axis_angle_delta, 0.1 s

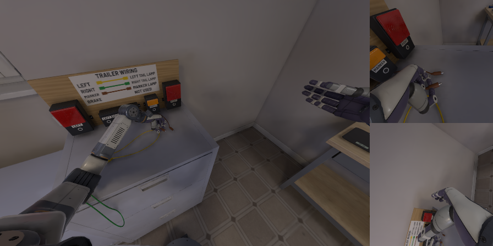R 486 -320 396, 48 87 13, 84 -41 -35, 96, tips 15 -12 123, 21 106 124, 4 106 125, -13 107 122, -28 104 102. L 614 199 22, -15 -34 -93, -94 35 3, 1, tips 18 -36 106, 18 -59 107, 6 -45 63, -10 -43 56, -22 -42 51. Base. Head 6 43. Camera 132 9 549, 73 8 -68, 11 -99 0

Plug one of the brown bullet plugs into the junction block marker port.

right position: 0.0 0.0 0.0
left position: 0.1 1.3 1.2; rotation: 0.02 0.09 1.00 17.0; gripper: 0.0; thumb: 0.0 -0.5 -0.2; index: 0.1 0.4 -0.2; middle: 0.0 0.0 0.1; ring: 0.0 0.1 0.0; little: 0.1 0.1 0.0
